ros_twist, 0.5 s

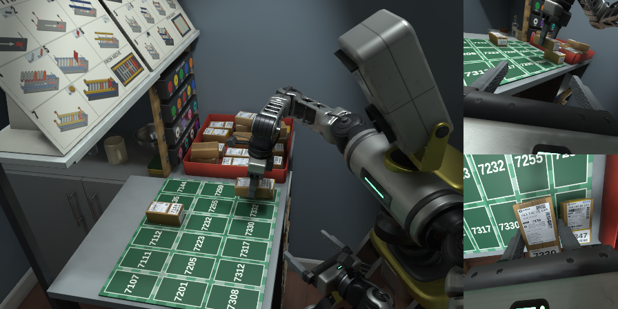R 310 -288 90, 16 -6 -99, -37 -93 0, 54. L 243 -37 78, 33 -94 -1, -94 -33 0, 110. Base. Camera 546 568 783, -17 -82 -54, -97 23 -5

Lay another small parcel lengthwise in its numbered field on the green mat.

right_twist: {linear: {x: 0.058, y: 0.144, z: -0.084}, angular: {x: -0.01, y: 0.01, z: -0.12}}
right_gripper: {position: 0.048}
left_twist: {linear: {x: 0.000, y: 0.000, z: 0.000}, angular: {x: 0.00, y: 0.00, z: 0.00}}
left_gripper: {position: 0.110}
cmd_vel: {linear: {x: 0.000, y: 0.000}, angular: {z: 0.000}}
